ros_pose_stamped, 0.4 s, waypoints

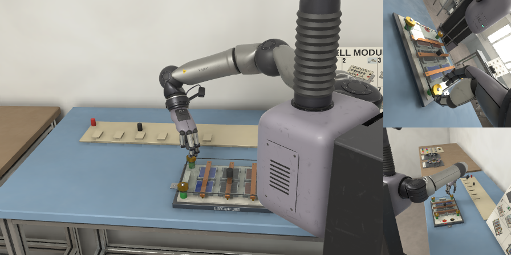R 493 -101 75, -3 1 -100, -91 40 3, 33, tips 13 17 105, 20 62 105, 5 62 105, -8 34 55. Base. Camera -354 597 694, 69 -57 -45, -66 -75 -5
pose: {position: {x: 0.4935, y: -0.1008, z: 0.0749}, orientation: {x: 0.546, y: -0.837, z: -0.011, w: 0.008}}
gripper: {position: 0.0330}
thumb: {thumb_x: 0.0126, thumb_y: 0.0165, thumb_z: 0.1046}
index: {index_x: 0.0198, index_y: 0.0624, index_z: 0.1050}
middle: {middle_x: 0.0052, middle_y: 0.0619, middle_z: 0.1054}
ring: {ring_x: -0.0081, ring_y: 0.0337, ring_z: 0.0551}
base: {forward: 0.0000, left: 0.0000, turn_left: 0.000}

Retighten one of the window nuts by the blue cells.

pose: {position: {x: 0.4926, y: -0.1003, z: 0.0546}, orientation: {x: 0.537, y: -0.844, z: -0.013, w: 0.009}}
gripper: {position: 0.0337}
thumb: {thumb_x: 0.0134, thumb_y: 0.0161, thumb_z: 0.1046}
index: {index_x: 0.0198, index_y: 0.0623, index_z: 0.1050}
ring: {ring_x: -0.0081, ring_y: 0.0337, ring_z: 0.0552}
base: {forward: 0.0005, left: 0.0003, turn_left: 0.000}
